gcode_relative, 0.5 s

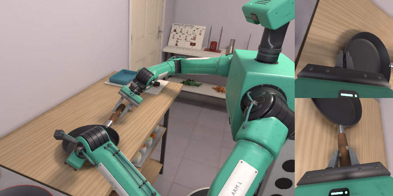R 625 22 61, 48 46 -74, 84 0 54, 31. L 683 329 30, 58 -34 -74, -16 -94 30, 6. Base. Camera 313 868 588, 18 -88 -45, -97 -23 5

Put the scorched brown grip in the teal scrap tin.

T1 G91 G1 X-6.5 Y-35.5 Z9.5 A0.0 B0.0 C0.0 S21.4
T2 G91 G1 X0.0 Y0.0 Z0.0 A0.0 B0.0 C0.0 S0.0
